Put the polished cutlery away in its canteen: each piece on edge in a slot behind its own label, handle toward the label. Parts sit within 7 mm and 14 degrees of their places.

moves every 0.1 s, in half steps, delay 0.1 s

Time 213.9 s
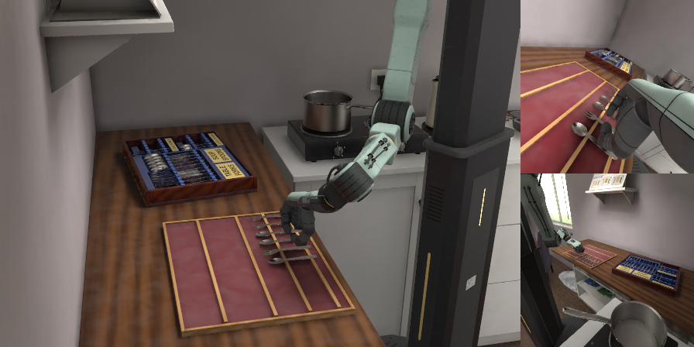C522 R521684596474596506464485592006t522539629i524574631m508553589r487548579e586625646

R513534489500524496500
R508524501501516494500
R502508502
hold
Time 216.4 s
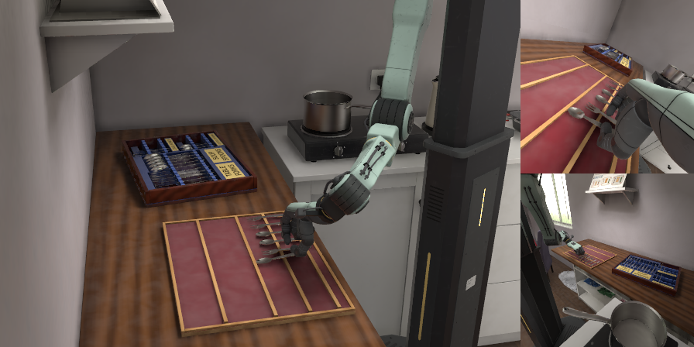C522 R520690597475597506465485593007t522538629i524575631m508553589r487548579e584623643

hold
hold
hold
hold
hold
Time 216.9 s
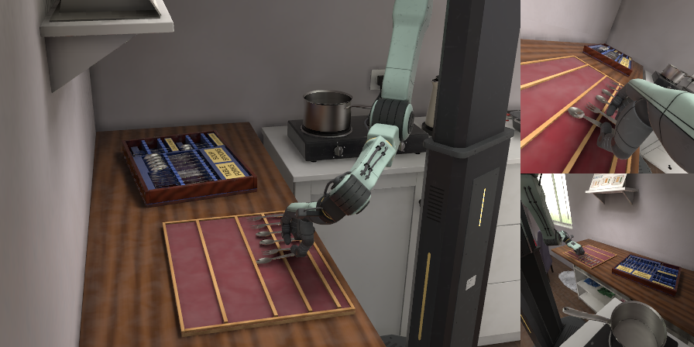C522 R520690597475597506465485593007t522538629i524575631m508553589r487548579e584623643

R500510498
R500522498500502498500
R500524498t500501500i500499500
R500518498t500502500i500498500
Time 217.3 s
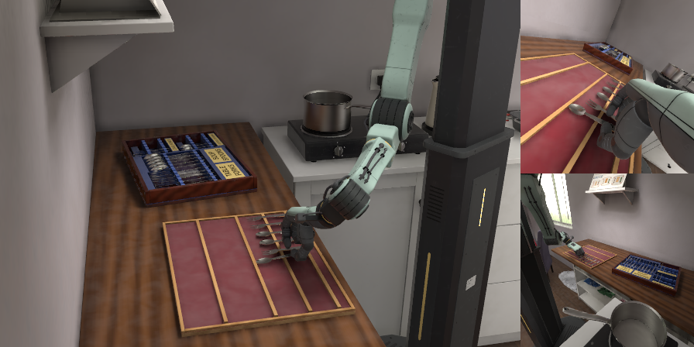C522 R520694596476597507466485593007t522538629i524575631m508553589r487548579e583622641

R500514500t500502499i500498499
R500512502t500504498i500497498m500500496r500500497
Rt500499500i500499500m500500501r500500501
Rt500501500i500498500m500499500r500500499
